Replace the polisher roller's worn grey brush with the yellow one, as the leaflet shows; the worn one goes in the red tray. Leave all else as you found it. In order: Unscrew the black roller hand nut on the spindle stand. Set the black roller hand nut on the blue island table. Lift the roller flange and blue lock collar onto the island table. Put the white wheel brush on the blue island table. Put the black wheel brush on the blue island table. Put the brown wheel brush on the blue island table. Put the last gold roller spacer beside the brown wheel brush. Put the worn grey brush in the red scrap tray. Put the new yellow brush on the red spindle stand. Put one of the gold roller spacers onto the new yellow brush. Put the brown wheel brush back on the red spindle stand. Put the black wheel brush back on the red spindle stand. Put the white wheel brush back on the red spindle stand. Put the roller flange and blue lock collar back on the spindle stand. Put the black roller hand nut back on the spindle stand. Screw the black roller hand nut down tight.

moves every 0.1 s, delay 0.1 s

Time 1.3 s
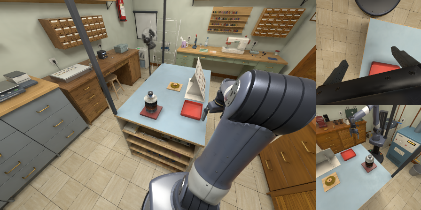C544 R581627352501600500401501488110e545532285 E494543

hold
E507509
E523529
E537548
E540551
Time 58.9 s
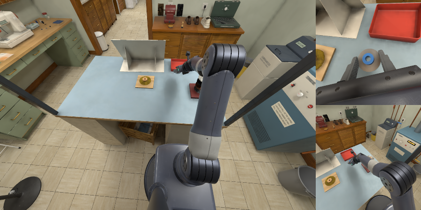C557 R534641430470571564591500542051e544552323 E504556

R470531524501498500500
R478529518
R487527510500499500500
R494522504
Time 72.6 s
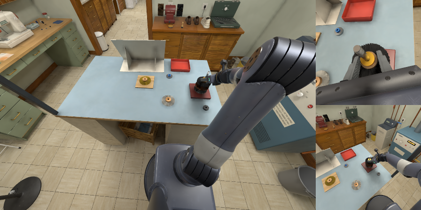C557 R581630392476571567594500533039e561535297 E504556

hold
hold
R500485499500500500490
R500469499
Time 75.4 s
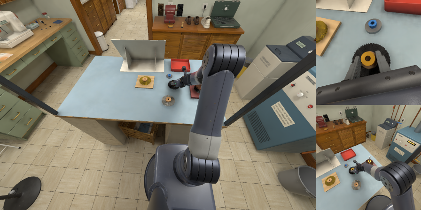C557 R530656409462571560585500553038e546549320 E504556

R501502499
hold
R500501498500500500500
hold
hold
R500499499
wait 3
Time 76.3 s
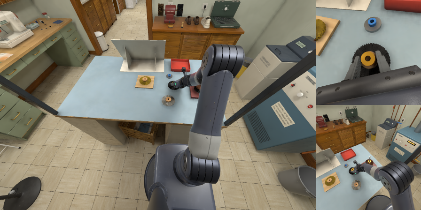C557 R530656409462571560585500553038e546550321 E504556

R501499499500500500514
hold
hold
hold
hold
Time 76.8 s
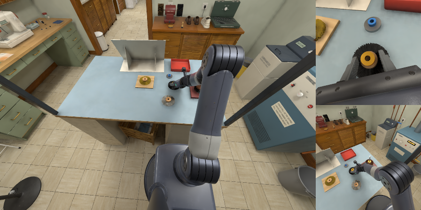C557 R531656409462571560585500553052e546550321 E504556

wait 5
R501485499
R504471497
R511460494500501500500
R518456490500502500506
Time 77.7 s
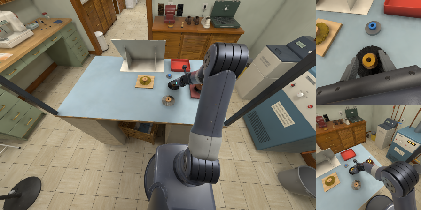C557 R532648408462571560585500553052e546544315 E504556

R526457486500503500500
R532460484500504500500
R535462483500505500500
R535462483500505500500
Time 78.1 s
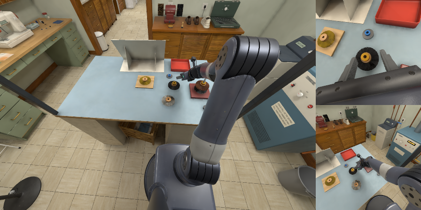C557 R544630403466571562588500548058e549535300 E504556

R534462483500504500500
R534463483500504500500
R535463483500504500500
R535464482500504500500
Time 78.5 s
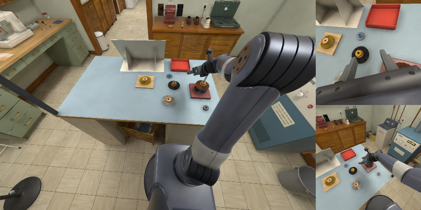C557 R559613395470571564591500542058e550530288 E504556

R538469481500505500500
R540477480500505500500
R537500482500505500500
R531524484500504500500
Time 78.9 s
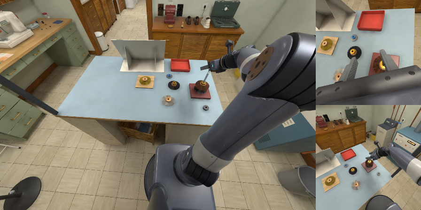C557 R574602388474570566593500537058e551528282 E504556

R519541490
R509549495500501500500
R503545498
R501535499499501499500
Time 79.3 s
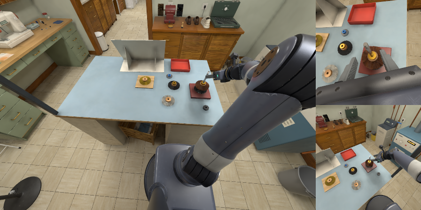C557 R583620383476570567594500533058e559531288 E504556

R500518499
R499505499
hold
hold
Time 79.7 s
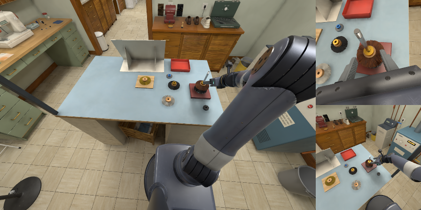C557 R584627383477571567595500532058e560532290 E504556

R498507505500500500495
R496515511
R496519515
R496519515
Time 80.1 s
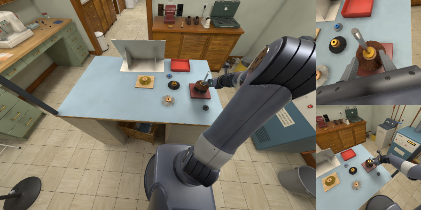C557 R582633387477571567595500532053e562535295 E504556

R495517513
R496513510
R498507505
hold
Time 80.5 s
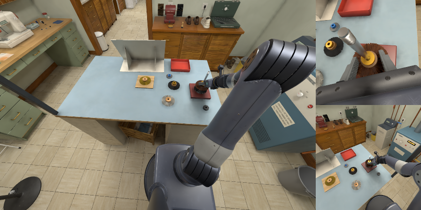C557 R581639392477571567595500533053e563538300 E504556

hold
R500499499501500500478
hold
hold
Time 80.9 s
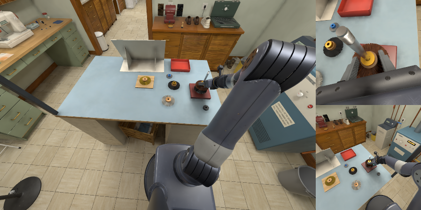C557 R581639392477570567595500532041e563538301 E504556

hold
hold
hold
hold
R500500500500500500490
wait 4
R500486500
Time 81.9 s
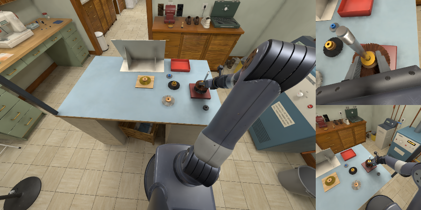C557 R581639392477570567595500533038e563538301 E504556

R500470500
R500457500
R500450500
R500447500
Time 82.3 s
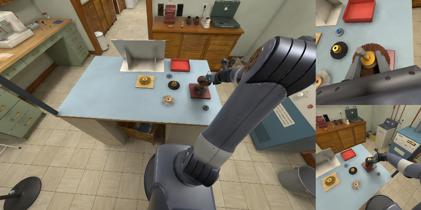C557 R581625392477571567595500533038e560535296 E504556

R500446500
R500446500
R498449500
R488465497
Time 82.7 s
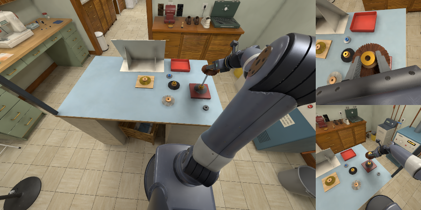C557 R581602392478571567595500532038e554530286 E504556

R476484493
R466505490
R460521488
R458528488
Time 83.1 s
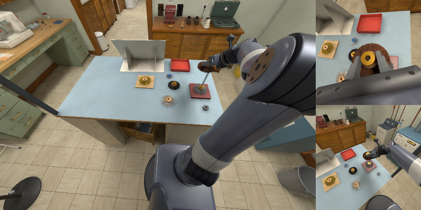C557 R566600388478571567595499532038e547526278 E504556

R459529488
R463533488
R468538489
R475543492
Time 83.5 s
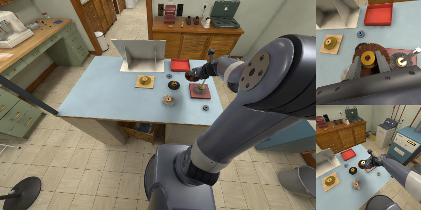C557 R550615384478570567595499532038e544526278 E504556

R481546494
R489550496
R496551497
R499550498
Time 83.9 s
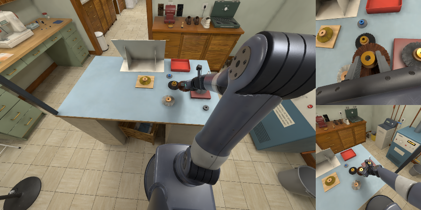C557 R544637382477570567595500532038e546530291 E504556

R500548499
R501537499500500500500
R501526499
R500515499
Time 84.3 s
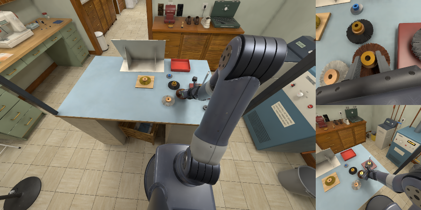C557 R544654382477570567595500532038e549538306 E504556

R500507499
hold
hold
R500500499
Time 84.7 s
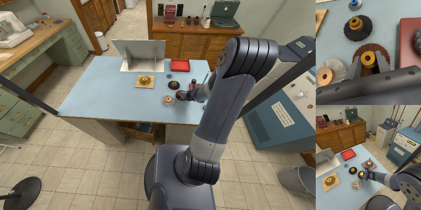C557 R544656382477570567595500533038e549539307 E504556

R500502499
R500504499499500500500
R500499499500500500500
hold
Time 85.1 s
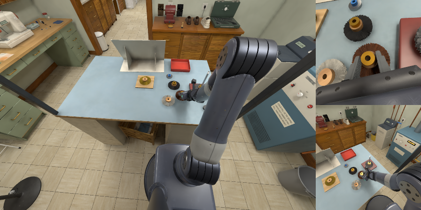C557 R544656382477570568595500532038e549539308 E504556

hold
hold
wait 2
R500500500499500500514
hold
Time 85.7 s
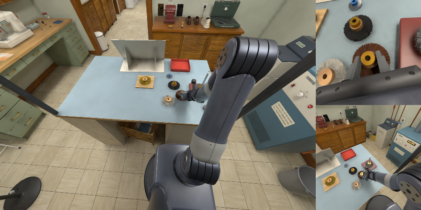C557 R544656382477571567595500532042e549539307 E504556

hold
hold
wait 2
R501484499
R501468500
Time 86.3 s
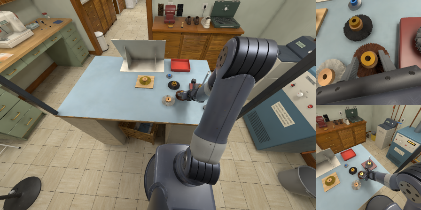C557 R544656382477571567595500533052e549537305 E504556

R504456500
R508449500501500500500
R514448500
R519449501500500500496
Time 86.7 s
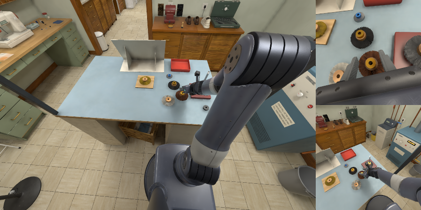C557 R546638382477570567595500533052e547531292 E504556

R526452501
R531456500
R536460501
R540464502
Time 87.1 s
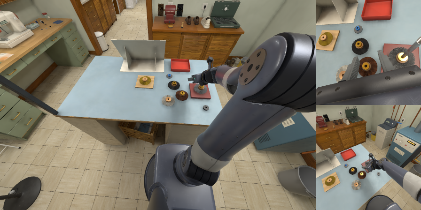C557 R559615382477571567595499533048e546526278 E504556

R545472502
R546484501500499500500
R539510501
R528535501500500500500
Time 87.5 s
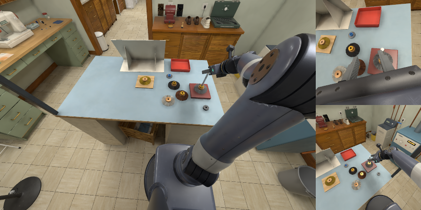C557 R578606383477571567594500533048e553528281 E504556

R514550500
R505552499
R501546499
R500536499
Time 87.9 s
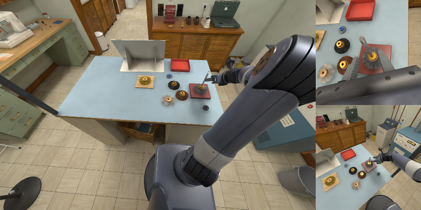C557 R583624383476571566594500533048e559532289 E504556

R500520499
hold
hold
R499499499
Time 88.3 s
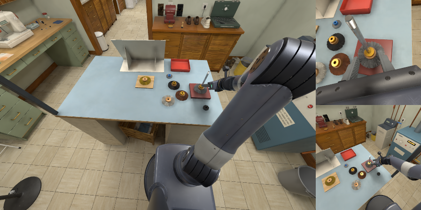C557 R584634383477571567594500533048e562535294 E504556

hold
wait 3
R499499500
hold
hold
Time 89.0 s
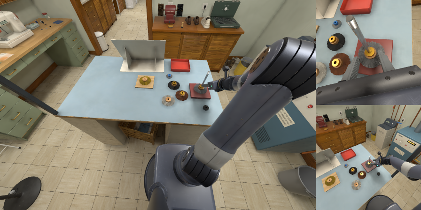C557 R583634383477571567594500533048e562535294 E504556

hold
R499507505500500500495
R497515511
R495520514
R496519514
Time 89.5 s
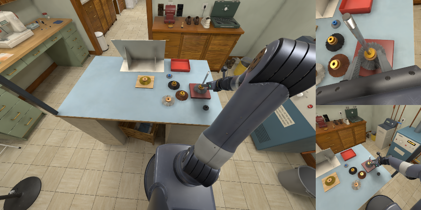C557 R582637386477571566594500533043e563536297 E504556

R496517513
R497513510
R498507506
hold
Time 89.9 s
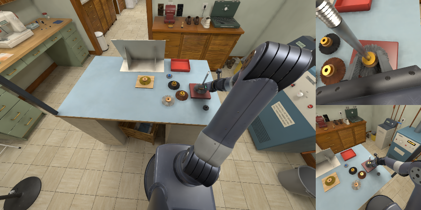C557 R581645392477571567594500533043e565541305 E504556

hold
R500499499500500500479
hold
hold
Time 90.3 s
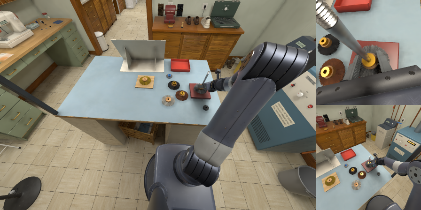C557 R580646393477571567594500533033e565542305 E504556

hold
hold
hold
R500484499500500500490
R500467499
